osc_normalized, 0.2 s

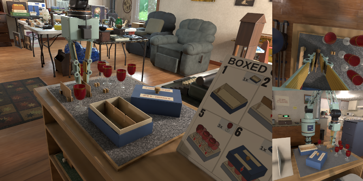R 862 6 873, -1 0 -100, 100 -3 -1, 20. Base. Camera 514 -716 1169, 62 68 -40, 76 -65 7

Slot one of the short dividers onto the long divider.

[-0.001, 0.000, -0.069, 0.000, 0.000, 0.000, 0.77, 0.000, 0.000, 0.000]
